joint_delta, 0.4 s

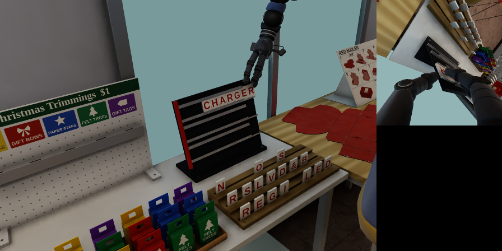R joints 95 64 -107 90 -64 30 6, 764 -436 248, -2 52 -85, -40 78 49, 33, tips 0 -13 178, 15 21 177, -15 62 178. Torso joints 850. Camera 78 490 627, 69 -58 -43, -67 -74 -9

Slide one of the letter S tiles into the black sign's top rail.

R507501491497501504497498t500501499i500498501m500500500 T499
